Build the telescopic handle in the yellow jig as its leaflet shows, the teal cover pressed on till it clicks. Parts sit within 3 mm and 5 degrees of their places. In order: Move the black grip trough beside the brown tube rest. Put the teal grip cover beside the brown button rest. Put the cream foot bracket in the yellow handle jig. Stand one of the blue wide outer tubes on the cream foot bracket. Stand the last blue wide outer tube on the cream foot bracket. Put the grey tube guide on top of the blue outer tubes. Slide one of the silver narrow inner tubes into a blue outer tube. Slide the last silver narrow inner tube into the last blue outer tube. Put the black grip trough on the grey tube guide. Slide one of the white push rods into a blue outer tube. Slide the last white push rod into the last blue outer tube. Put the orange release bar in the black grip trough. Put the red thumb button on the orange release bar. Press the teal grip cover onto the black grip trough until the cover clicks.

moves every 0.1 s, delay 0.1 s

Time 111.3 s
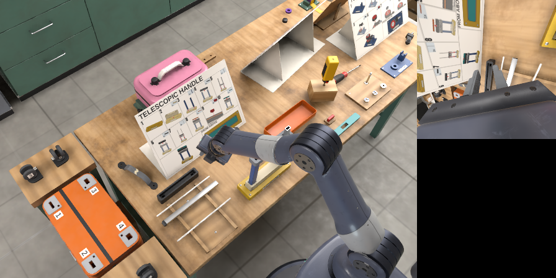C557 R498807428479595524581531451031e559699373

R508529479484516490500
R509525480486514491500
R508519484489511493500
R506512489493508495500
R504506494496504497500
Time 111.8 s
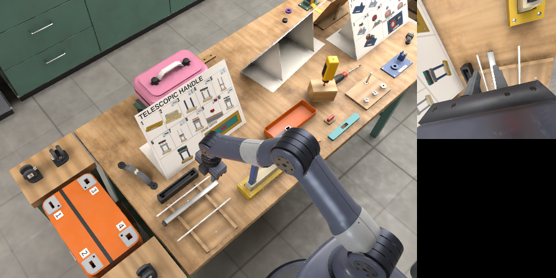C557 R501821418498600502568503426031e553709377

hold
R502499499
hold
R501499500
R501502501
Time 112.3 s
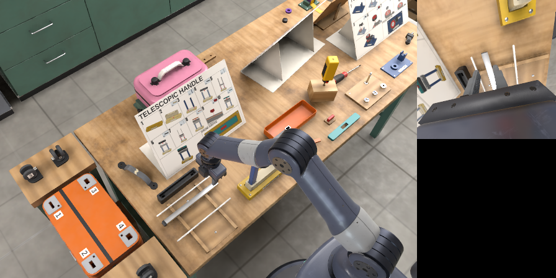C557 R502822417500600500566500425031e552709377

R502506500
R503511500
R504517501500501500500
R504522501
R504524501
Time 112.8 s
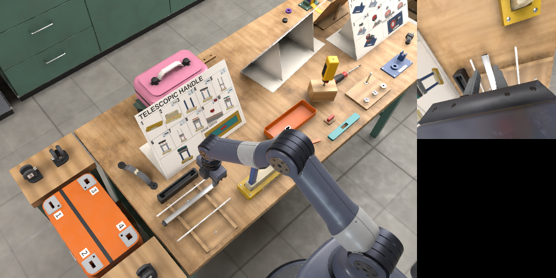C557 R503828418500600500565500424031e550714379

R504522500
R502517500
R501512500
R501508500
R501504500
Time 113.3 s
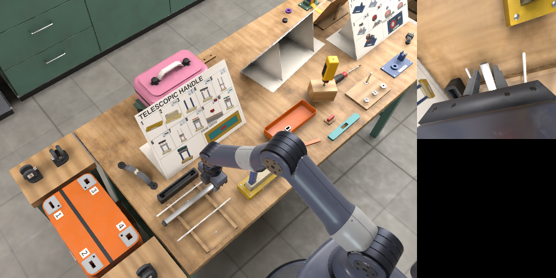C557 R503838418500600500565500424031e548719381

hold
hold
hold
R501499499500500500469
hold
hold
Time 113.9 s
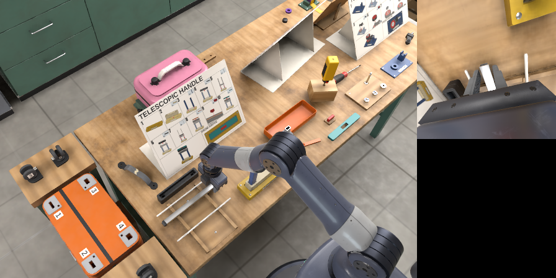C557 R503839418500600500565500424021e548719381

hold
hold
hold
R502497500
R502493500
R501486500
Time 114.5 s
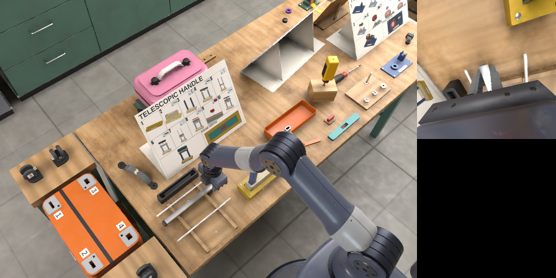C557 R503838418500600500565500424018e548719381

R500478501501499501500
R499469503502497503500
R497460507504494505500
R496451511508490507500
R495444514511486510500
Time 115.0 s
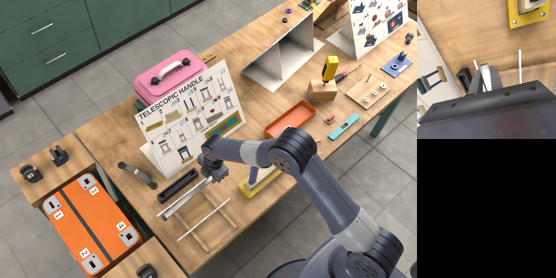C557 R502817421491599509574513434018e555706377

R496440516514484511500
R497440517516483511500
R498439517518482510500
R501440516520482509500
R504440515521482508500
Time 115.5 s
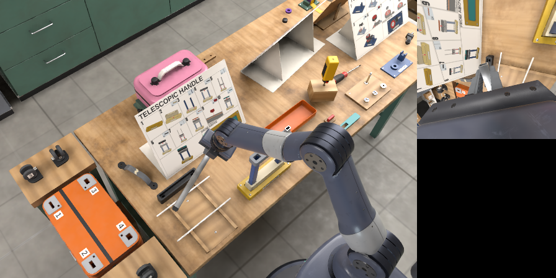C557 R500787430468590531584542466018e571687366

R507443512521484506500
R509445510522485505500
R512446508523485504500
R516448506524486502500
R519450504524488501500
